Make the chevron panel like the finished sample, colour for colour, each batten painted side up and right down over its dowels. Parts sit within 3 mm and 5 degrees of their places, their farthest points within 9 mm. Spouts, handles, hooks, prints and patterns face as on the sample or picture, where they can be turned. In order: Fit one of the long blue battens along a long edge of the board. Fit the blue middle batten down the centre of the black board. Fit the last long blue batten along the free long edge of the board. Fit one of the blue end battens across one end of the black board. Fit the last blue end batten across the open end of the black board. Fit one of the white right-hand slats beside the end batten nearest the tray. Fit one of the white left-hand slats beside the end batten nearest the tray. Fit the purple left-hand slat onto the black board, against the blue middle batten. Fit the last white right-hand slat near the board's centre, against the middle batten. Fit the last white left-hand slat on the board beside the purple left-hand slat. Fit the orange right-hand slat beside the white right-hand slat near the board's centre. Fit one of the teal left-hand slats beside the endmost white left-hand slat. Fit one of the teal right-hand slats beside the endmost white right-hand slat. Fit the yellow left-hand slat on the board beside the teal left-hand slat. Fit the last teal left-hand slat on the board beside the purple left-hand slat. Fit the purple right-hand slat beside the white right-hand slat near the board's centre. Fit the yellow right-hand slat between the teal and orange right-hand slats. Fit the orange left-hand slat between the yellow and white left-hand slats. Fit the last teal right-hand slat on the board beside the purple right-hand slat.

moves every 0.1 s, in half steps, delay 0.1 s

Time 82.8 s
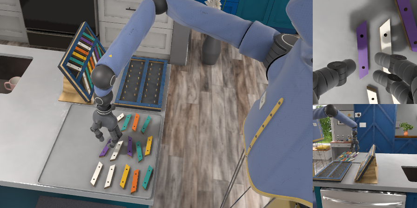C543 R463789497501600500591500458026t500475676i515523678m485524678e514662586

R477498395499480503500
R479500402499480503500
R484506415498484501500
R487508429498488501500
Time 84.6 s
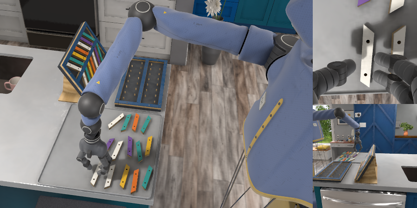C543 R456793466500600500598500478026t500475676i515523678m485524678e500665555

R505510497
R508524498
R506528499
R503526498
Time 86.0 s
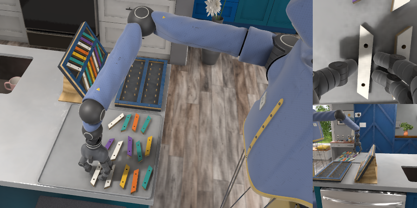C543 R457801466500600500598500478021t500478676i515522678m485521678e500671554

Rt500504500m500495500
Rt500499500i500494500m500500499
Rt500502499i500499499m500497499
Rt500507497i500495498m500493498
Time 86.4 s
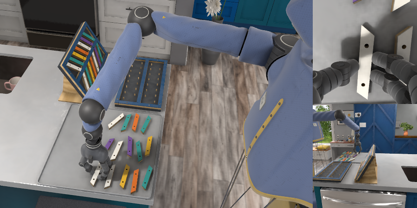C543 R456801466500600500598500478016t500480677i515519679m485519678e500671554

Rt500513496i500492497m500490497
Rt500514495i500490497m500490497
hold
Rm500489496
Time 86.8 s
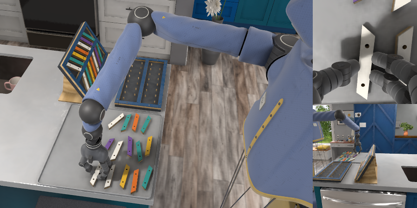C543 R456801466500600500598500478014t500481676i515519678m485517678e500671554

hold
hold
R503488498
R503476501500502500500
R505460513500504500500
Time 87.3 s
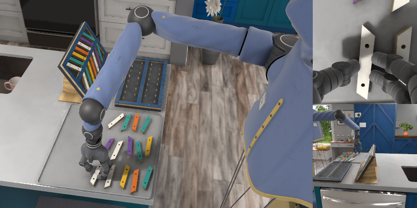C543 R456800466500600500598500478014t500481676i515518678m485517678e500670554

R509452532502506499500
R515456558500512500500e521474557
R519466581500516500500e530480577
R522478596500518500500e536486583
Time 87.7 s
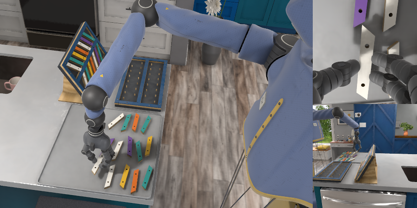C543 R458792474500600500596500472014t500481676i515518678m485517678e503665563

R525490601501518497500
R522496600501518497500
R522498600502520499500
R525498601500520500500
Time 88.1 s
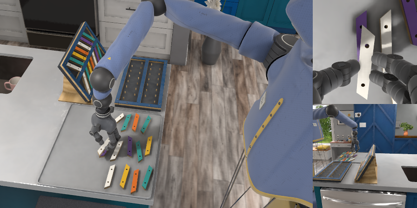C543 R463789499500600500591500457014t500481676i515518678m485517678e512662583

R523496602500520500500e555502584
R523496602502520499500e553498573
R523498602502520499500e556500570
R522498600502518499500e561502571
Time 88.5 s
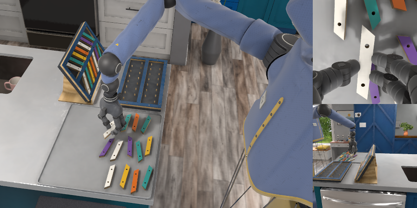C543 R468789522500600500583500444014t500481676i515518678m485517678e525662601

R523496602502518499500e562504568
R525498601502520499500e562506564
R522496600500520500500e565504562
R522498600500518500500e565510557
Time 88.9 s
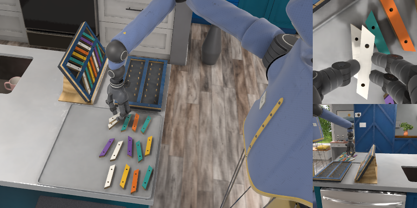C543 R473789546500600500573500432014t500481676i515518678m485517678e539662617

R522496600503518501500e565506553
R522498600503520501500e565508550
R524498599502520499500e566508548
R523498593502518499500e559506540
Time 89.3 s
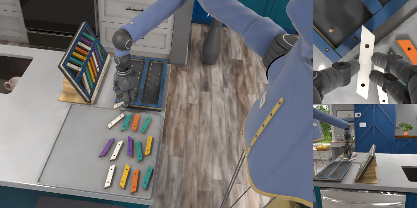C543 R478789569500600500563500422014t500481676i515518678m485517678e554664630

R520500583500516500500e554510534
R514502570500514500500e543512526
R513506552503510501500e531508519
R509508532503506501500
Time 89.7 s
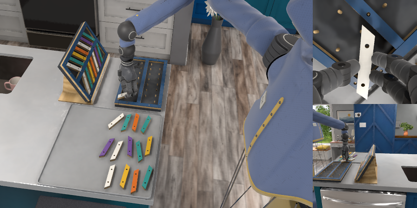C543 R481790587500600499553499415014t500481676i515518678m485517678e567665638

R503508514
R502504503
hold
hold
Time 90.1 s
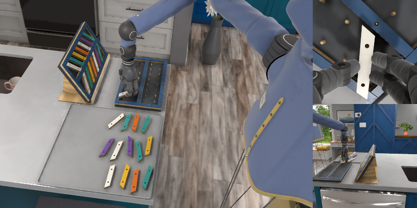C543 R482793590500600500551500414014t500481676i515518678m485517678e569666639

hold
R502496499500502500500
hold
R506502494
R509506492499500503500
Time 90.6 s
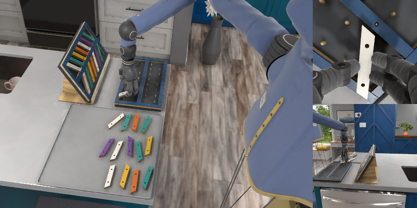C543 R482792591500600500551500414014t500481676i515518678m485517678e569666639

R506508494
R503506498
R503506498
R502506496
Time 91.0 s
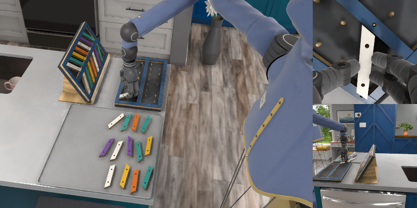C543 R483795590499600500551500414014t500481676i515518678m485517678e570667640

R501508497
R501510497
hold
hold
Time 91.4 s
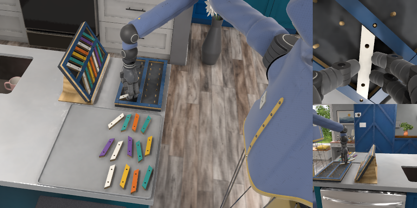C543 R483797590499600500551500414014t500481676i515518678m485517678e570668640

hold
Rt500506498i500495498m500495498
Rt500501500i500499500m500499500
Rt500499500i500502500m500501500
Rt500497500i500503500m500503500
Rt500496500i500504500m500504500
hold
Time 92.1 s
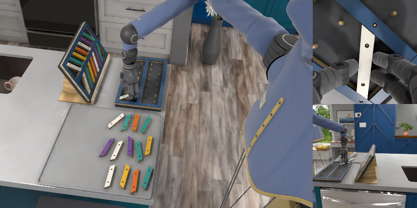C543 R483797590499600500551500414019t500478676i515521678m485520678e570668640

hold
Rm500502500
R503488498
R502470499t500499500
R497464506
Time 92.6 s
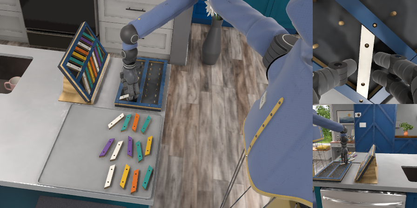C543 R483797590499600500551500414025t500476677i515523678m485523678e570668640

R489476520501500497500
R486490524
R489498518
R497504506
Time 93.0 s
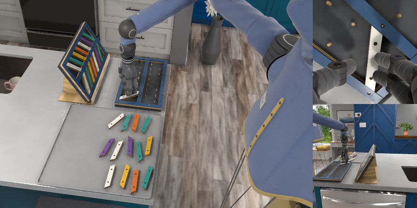C543 R481792594500600499551500414026t500475677i515523678m485524678e570667640

R502510499
R502512496
R502510496e494502497
R501508497
